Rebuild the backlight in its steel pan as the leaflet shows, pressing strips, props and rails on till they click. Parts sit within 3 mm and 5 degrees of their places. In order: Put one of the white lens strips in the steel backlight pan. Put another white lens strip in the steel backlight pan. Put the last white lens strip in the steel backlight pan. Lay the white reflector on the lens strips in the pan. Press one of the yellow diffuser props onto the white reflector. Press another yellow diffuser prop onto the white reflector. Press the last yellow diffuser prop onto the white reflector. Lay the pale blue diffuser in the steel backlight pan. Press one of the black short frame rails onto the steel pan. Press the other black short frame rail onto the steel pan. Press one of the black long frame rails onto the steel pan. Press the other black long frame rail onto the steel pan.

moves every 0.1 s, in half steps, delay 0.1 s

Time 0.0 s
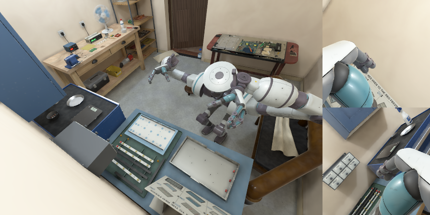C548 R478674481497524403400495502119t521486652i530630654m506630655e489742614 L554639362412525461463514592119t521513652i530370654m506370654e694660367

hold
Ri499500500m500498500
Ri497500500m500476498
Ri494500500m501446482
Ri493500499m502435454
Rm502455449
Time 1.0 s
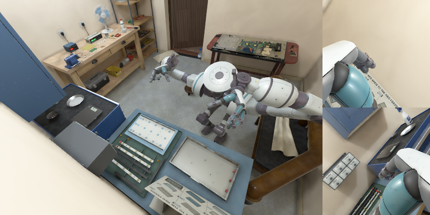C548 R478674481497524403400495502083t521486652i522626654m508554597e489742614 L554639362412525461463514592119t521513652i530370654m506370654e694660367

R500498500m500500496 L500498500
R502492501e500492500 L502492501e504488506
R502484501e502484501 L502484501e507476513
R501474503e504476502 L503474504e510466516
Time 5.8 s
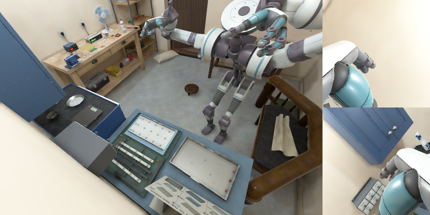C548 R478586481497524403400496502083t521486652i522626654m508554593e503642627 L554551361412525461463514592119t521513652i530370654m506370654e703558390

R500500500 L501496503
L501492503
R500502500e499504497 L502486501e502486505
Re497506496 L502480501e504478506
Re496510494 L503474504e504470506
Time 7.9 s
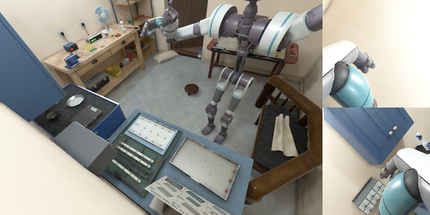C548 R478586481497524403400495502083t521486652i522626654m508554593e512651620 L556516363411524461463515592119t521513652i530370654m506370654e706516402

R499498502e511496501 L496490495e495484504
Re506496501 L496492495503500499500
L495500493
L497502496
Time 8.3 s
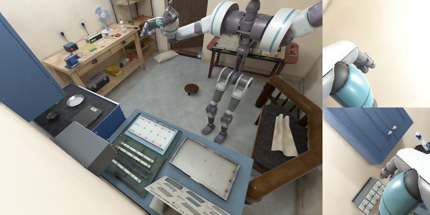C548 R478587481497524403400496503083t521486652i522626654m508554593e514650620 L554516362411525461463514592119t521513652i530370654m506370654e705514402

hold
hold
R502496501500498500500
hold
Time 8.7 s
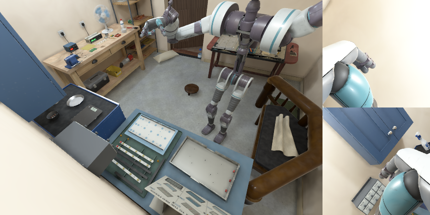C548 R478586481497524403400496502083t521486652i522626654m508554593e513650621 L554516361411525461463514592119t521513652i530370654m506370654e705514402

B501499501
B504496505
B509490512
B515484520
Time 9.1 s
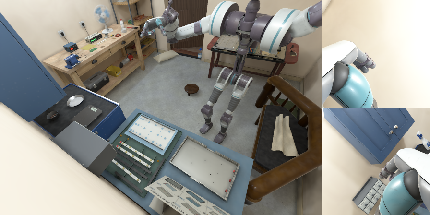C548 R477586479499524403400496500083t521486652i522626654m508554593e510650619 L555515361412525460462514591119t521513652i530370654m506370654e704514403

B521479526
B526475532
B531471537
B534467542
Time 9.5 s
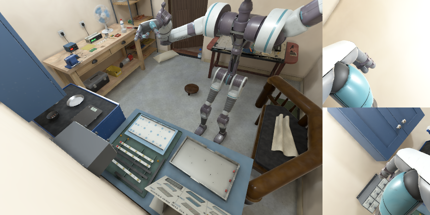C548 R466586466507524403400496492083t521486652i522626654m508554593e488650609 L554516355416525452455514588119t521513652i530370654m506370654e700514410

B537465545
B538463547
B539462548
B540462548
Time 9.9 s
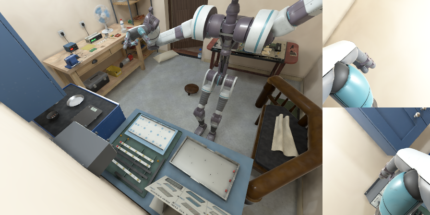C548 R453586445519524405402496479083t521486652i522626654m508554593e456650589 L555515346422525442444514581119t521513652i530370654m506370654e692514419

B539463548
B538465546
B535467543
B532470539
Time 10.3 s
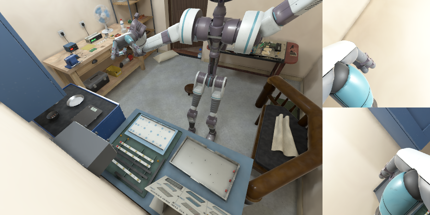C548 R442586422531524408406496467083t521486652i522626654m508554593e427650565 L555516337431525432434514573119t521513652i530370654m506370654e683514427

B527473534
B522477528
B517482522
B512488516
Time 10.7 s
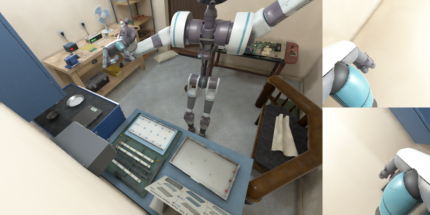C548 R437586407539524411409496459083t521486652i522626654m508554593e411650548 L557516331436525427428514568119t521513652i530370654m506370654e677514432

B506494508
hold
hold
hold
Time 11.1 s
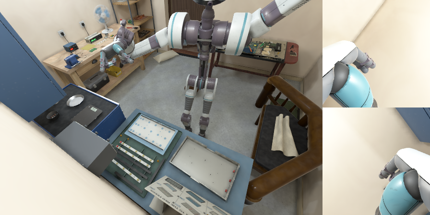C548 R437586404540524412409496458083t521486652i522626654m508554593e408650545 L558516330437525426427514567119t521513652i530370654m506370654e676514433

hold
hold
hold
hold
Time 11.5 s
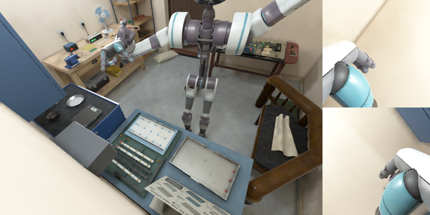C548 R437586404540524412409496458083t521486652i522626654m508554593e408650545 L558516330437525426427514567119t521513652i530370654m506370654e676514433

hold
hold
hold
R486528484507502495500t500502501i499498501 L528530485504496488500t500498501i500502501m500502500e523534472
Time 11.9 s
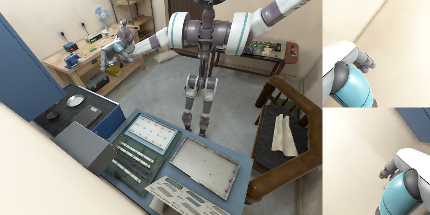C548 R437586404540524412409496458083t521486652i522626654m508554593e408650545 L558515330437525426427514567119t521513652i530370654m506370654e676514433

R472556466513504491500t500505501i500494500 L555560467508492475500t500495501i500505501m500506500e542566448
R468574452519506489500t500508501i500491500 L576582451511490470500t500492501i500508501m500509500e549570453
R473572451519506489500t500510501i500491500 L578582452511492470500t500491501i500509500m500510500e539548480
R474570458519506489500t500511501i500491500 L576578465511492470500t500490500i500509500m500510500e536530500
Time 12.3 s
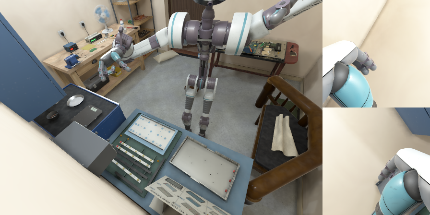C548 R431599396539531413408506461070t521494654i522616654m508554593e407649543 L571529322448540425427524564105t522505653i530380655m506379654e684525426

R475574465519506489500t500507499i500490500 L573580476514494469500t500490500i500510500m500510500e532528503
R474578467518506491500t500505499i500489497 L571580480514494469500t500489500i500510500m500510500e532530503
R478578464520506492500t500507499i501490491 L569582479514496469500t500489500i500510500m500511500
R483580462521506490500t500509500i502490486 L570588477516498468500t500489500i500510500m500511500
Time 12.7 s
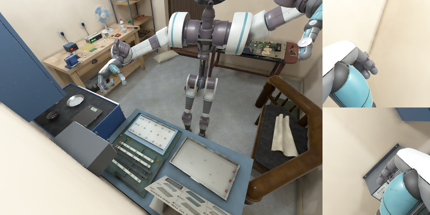C548 R426614390539539416408518466052t522505653i522600651m508554593e407651539 L586546318461556427431534563078t522491653i530393655m506393654e691531426

R488580462521506490500t500509498i502491485 L571590480518498469500t500490500i500511500m500511500
R489582465522508493500t501509491i502492490 L570590486518500469500t500491500i500511500m500510500
R489582468522508493500t502511484i502491496 L566590493517502471500t500491500i500511500m500511500
R492580471522508493500t502510483i502491499 L564592499519506472500t500491500i500510500m500511500
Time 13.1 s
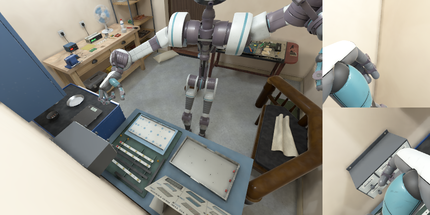C548 R424631382538548421408528473032t523519645i525588635m508554593e408654532 L601565315475571435439541568052t522479653i530407655m506407655e698538427

R494584472523508494500t501509489i501490500e511526456 L562594498520506470500t500491500i500510500m500511500
R498584472522508496500t500509495i500495500e512528454 L561596500520510470500t500490500i500511500m500510500
R501584471522508496500t500509499i500495500e513526453 L557598502519512472500t500490500m500510500
R503586472524508497500e513524453 L555602506520514474500t500489500i500506500m500505500
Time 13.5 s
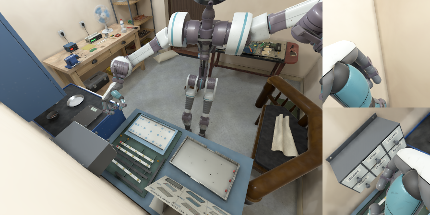C548 R423649377536558427408535482016t524531634i526579636m508554593e410659524 L613585315487583446452542577027t522467654i530420655m506420655e705548428

R505580473524510497500t500506500 L554598509518516473500t500496500i500505500m500504500
R507584477525512499500t500505500 L550602512517520475500t500496500
R509586478525512499500t500502498i501494498m500500499 L548608511514522476500t500497499i500503499m500502499
R511584479526512502500t500498500i500499500m500500501 L546608507510526480500t500491498i500505498m500503499e545584523
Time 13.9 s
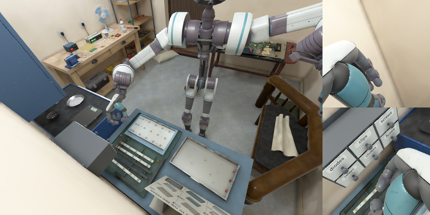C548 R424666373533569435408539495007t524537633i526576635m508554592e413664514 L624605318496590457470540587015t522461653i530425655m506424654e714563431

R514584478527514505500t500501500i500501500m500500501 L541610503506526483500t500499500i500499500m500501500e541582525
R515584479527516509500t500501500i500501500 L534610495499524488500m500499501e535578524
R519586480528518512500t501508497i501493497m500500497e520512434 L524616488494522490500e525568513
R519588480527518514500t500501500i500501500m500500499e507490438 L507616477490518493500e516586495
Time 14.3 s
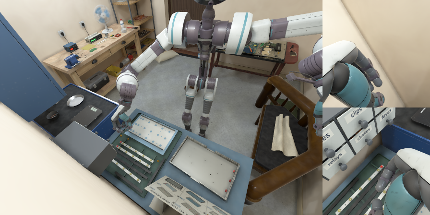C548 R427684369524581446407535512005t524539632i527574634m508554592e417668502 L632628317498591458489541590014t522459653i530425655m506425655e721578435

R516580481525516517500t500501501e499470441 L490608470487512495500
R512584490522514518500m500500502e497470449 L471604469488508496500
R513578493520510517500m500500501e499474453 L459592470488506496500
R511576496518508518500e500474455 L444582474488506496500e475678460
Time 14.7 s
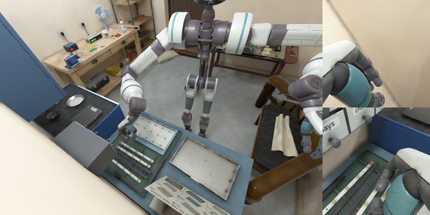C548 R429700367509590457406521525005t524540633i527577635m508554593e417662492 L627648311498587451497548587015t522459653i530425655m506424655e721604429

R509582500518506518500e501472453 L430578478489506495500e459672461
R505588507520506519500e503472454 L423568483491506495500e450656466
R498588508519504521500e503472454 L432558488494506495500e452628476
R498584508516500517500e503474459 L454536493496504495500
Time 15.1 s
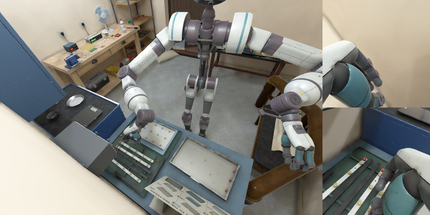C548 R430717368495595469405505531005t524540633i527577635m508554593e418657482 L614661307499585447502553585015t522459653i530425655m506424655e712636422

R497580510512500513500e503476463 L479516498
R498556508508500506500e501480476
R499526506e502488487
hold
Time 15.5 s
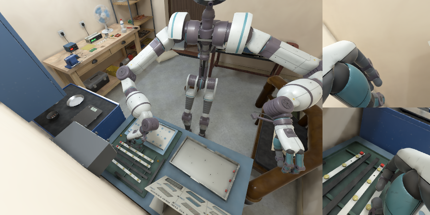C548 R429729369489596475405497530005t524540633i527577635m508554593e418653477 L611663306499584446504554584015t522459653i530425655m506424655e710640421

R502500501500500500500
R500502500
R500502500
hold
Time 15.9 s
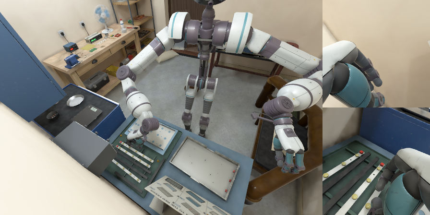C548 R429729369489596475405497530005t524540633i527577635m508554593e418653477 L611663306499584446504554584015t522459653i530425655m506424655e710640421

R500504500
R499524497e500496491
R497546492e505494482
R496556489498498499500e508502484
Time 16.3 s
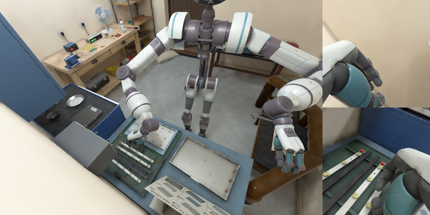C548 R429734369489596475405497530005t524540633i527577635m508554593e419653475 L611663307499584446504554584015t522459653i530425655m506424655e710640421

R496548489
R497542496
R499532502
R500516500
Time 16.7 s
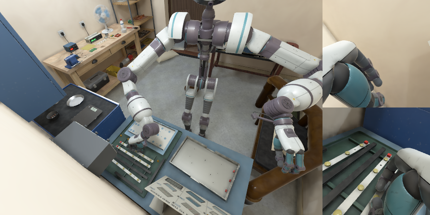C548 R429743367490596474405498530005t524540633i527577635m508554593e421655474 L611663306499584446503554584015t522459653i530425655m506424655e710640421

hold
hold
Rt500502500i500499500
Rt499505500i500496500
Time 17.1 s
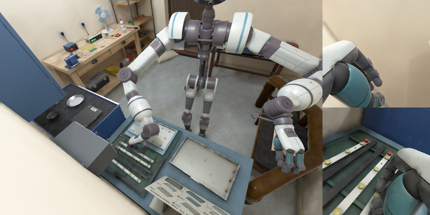C548 R429743367490596474404498530004t524541633i527577635m508554593e421655474 L611663306499584446503554584015t522459653i530425655m506424655e710640421

L500500500
Rt500503501i501496501
Rt500502500i500501500
Rt500502501i500501500
Rt500503500
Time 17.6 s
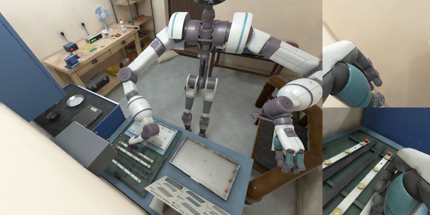C548 R429743367490596474405498530000t524545633i527574635m508554593e421655474 L611663307499584446503554584015t522459653i530425655m506424655e710640421

Rt500503500
Rt500499500
Rt500500499i500497498m500500499
Rt500501499i500496498m500499496
R500494500
R500484500m500500496
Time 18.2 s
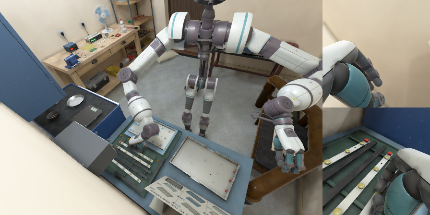C548 R429743367490596474405498530000t524546632i527574635m508554590e421655474 L611663306499584446503554584015t522459653i530425655m506424655e710640421

R500472500m500500496
R500468500t500501500i500499500m500500496
R500478500m500501497
hold
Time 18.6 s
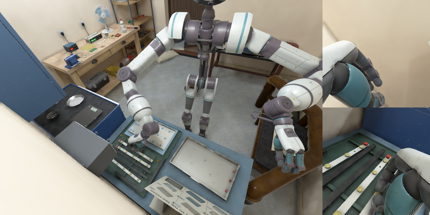C548 R429738367490596474404498530000t524546633i527574635m509554585e419653474 L611663306499584446503554584015t522459653i530425655m506424655e710640421

Rt500502499i500498499m500501500
hold
hold
R510484498498508495500
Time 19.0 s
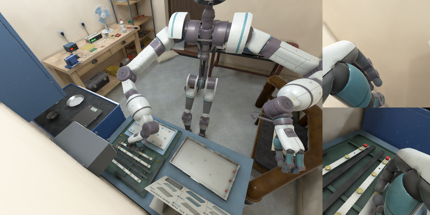C548 R429738367490596474404498530000t524546633i527574635m509555585e419653474 L611663306499584446503554584015t522459653i530425655m506424655e710640421

R525456495497522487500e498476481
R538434492494532481500e498466472
R543430490495536479500
R547442492498536477500
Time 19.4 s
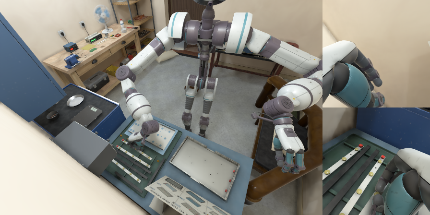C548 R434729366494596471410508544000t524546633i527574635m509555585e419649471 L611663306499584446503554584015t522459653i530425655m506424655e710640421

R545448491500536478500m500500499e512492472
R544454489500536478500t500503499i500497499e510478467
R546460490502536479500i501497499m500500498e509472464
R547466490504536479500m500500498e511466461
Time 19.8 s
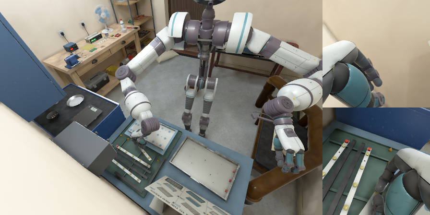C548 R443719364501595470426521564000t524546633i527574636m509555584e421645465 L611663306499584446503554584015t522459653i530425655m506424655e710640421

R549470491505536478500i501496498m500500498e509460460
R548472489505536478500m500500498e509452460
R550476490507536477500e512452459
R550480490509536478500e515456458
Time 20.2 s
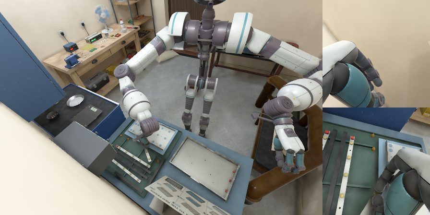C548 R453713363508595471448529580000t524546633i527574636m509555581e423637457 L611663306499584446503554584015t522459653i530425655m506424655e710640421

R550480490511536479500e518474464
R552486490511534479500e519484467
R552488490513536480500e521486468
R553490489512536481500e523494469
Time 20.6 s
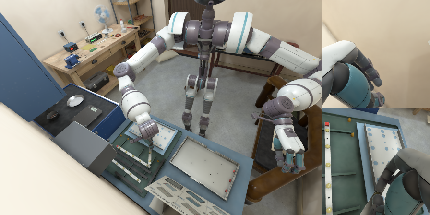C548 R463710361514596474473529592000t524546633i527574635m509555581e426633451 L611663306499584446503554584015t522459653i530425655m506424655e710640421

R555494490514536482500
R556498491514534482500
R556500491514534482500
R555502490515536483500
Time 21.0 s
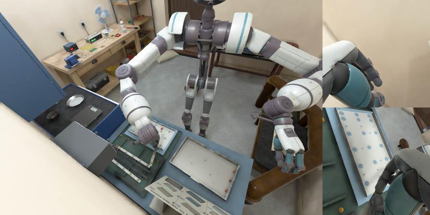C548 R474709359520596479500522598000t524546633i527574635m509555581e431635446 L611663306499584446503554584015t522459653i530425655m506424655e710640421

R554504491515536483500
R556506492516536486500
R557510493516534486500
R556512491516534486500
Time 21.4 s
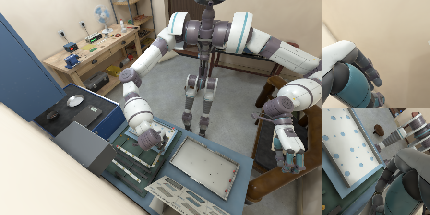C548 R486710357525595484526510596000t524546633i527574635m509555581e437641442 L611663306499584446503554584015t522459653i530425655m506424655e710640421

R556514491517536488500
R556514492517536488500
R557514493516536490500
R557518493516536490500
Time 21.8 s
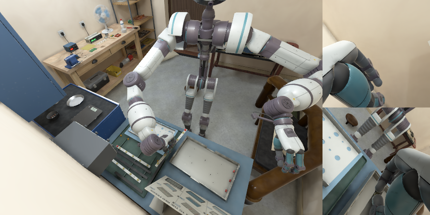C548 R497712356529595489549495587000t524546633i527574635m509555581e442646440 L611663306499584446503554584015t522459653i530425655m506424655e710640421

R557518493517536493500
R557520493517536493500
R556520495516538495500
R556520495518538496500
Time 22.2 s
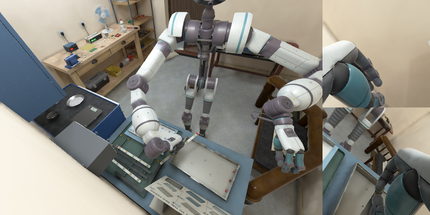C548 R509716354531595493568483571000t524546633i527574635m509555581e446652440 L611663306499584446503554584015t522459653i530425655m506424655e710640421

R557520498518538496500e514538512
R558520496517538497500e513538514
R557524498516538499500e510536516
R555522497515538501500t501504498i500497499
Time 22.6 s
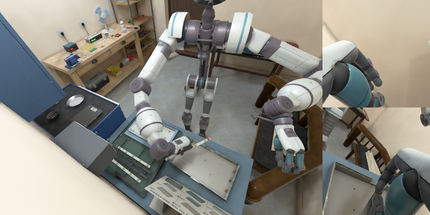C548 R520720354531595497584474548000t524546633i527574635m509555581e449659442 L611663306499584446504554584015t522459653i530425655m506424655e710640421

R554520496514538503500
R555520499513538505500
R555522499513538505500
R554522500512538506500
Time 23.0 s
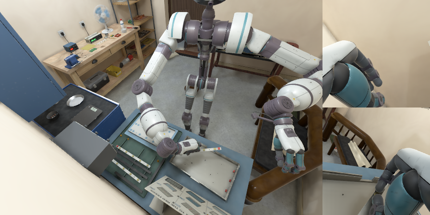C548 R531724353528596500594473521000t524546633i527574636m509555581e450663444 L611663306499584446503554584015t522459653i530425655m506424655e710640421

R555518499512538508500
R554518500511538510500
R554518500512538511500
R551518501512538513500
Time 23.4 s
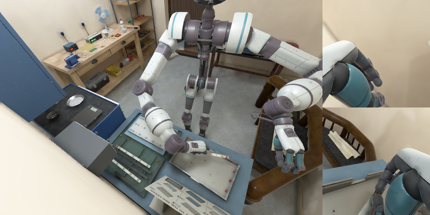C548 R542728353523597503597478493000t524546633i527574636m509555581e450663444 L611663306499584446503554584015t522459653i530425655m506424655e710640421

R551516501509538513500
R544528502507532513500
R535544502506524510500
R521542502504514506500
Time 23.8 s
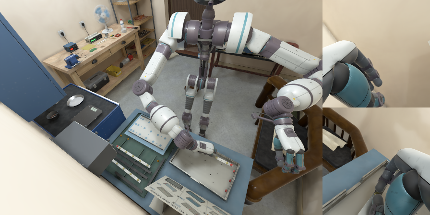C548 R551732353515599507594487469000t524546633i527574636m509555581e452662442 L611663306499584446503554584015t522459653i530425655m506424655e710640421

R509522500
hold
Rt500502499m500500501
Ri500498499m500500502
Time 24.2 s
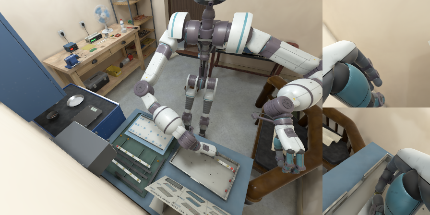C548 R553737353514599507593490465000t524546633i527574636m509555581e453663442 L611663306499584446503554584015t522459653i530425655m506424655e710640421

R500504500497500501500m500500503
R499518502487498503500
R498532504477498506500m500500502
R497538505474498507500
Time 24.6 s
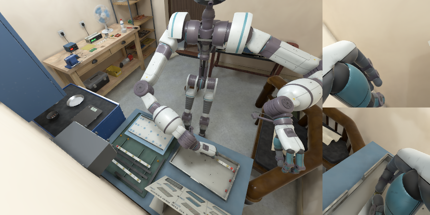C548 R553739353512599502593489466000t524546633i527574636m509555584e451664444 L611663306499584446503554584015t522459653i530425655m506424655e710640421

R499530502479498505500
R499522502487498503500
R500518500
R498516499
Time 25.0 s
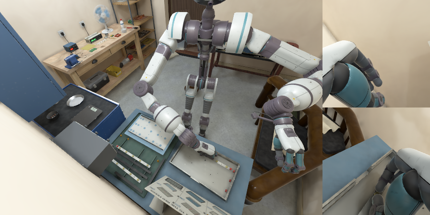C548 R553745353509599490594488469000t524546633i526574636m509555585e451667446 L611663307499584446504554584015t522459653i530425655m506424655e710640421

R500520500t500501499
R500526500t500501500
R500532500
Ri500497499
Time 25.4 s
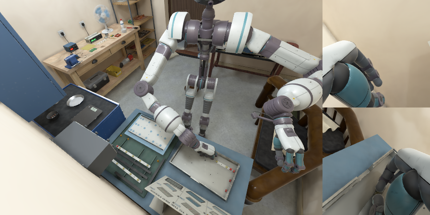C548 R553746353510599489594487469000t524546631i527575635m509555585e452667446 L611663307499584446504554584015t522459653i530425655m506424655e710640421

Rt500502501m500500499
R497520501i501496500m500500498
R497510501t501503501m500500497
R497500501
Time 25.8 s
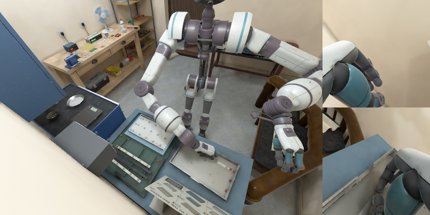C548 R553746353509599490594488468000t524546631i527575635m509555583e451667446 L611664307499584446504554584015t522459653i530425655m506424655e710640421

R499494502i500495499
Rm500500499
R500496500
hold
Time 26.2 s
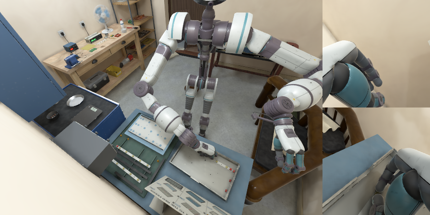C548 R553745353509599490594488469000t524547633i526575636m509555581e451667446 L611663306499584446503554584015t522459653i530425655m506424655e710640421

hold
Ri501496498
Rt500501499i500498499
Rt499500500i500501500
R499500502t500499500
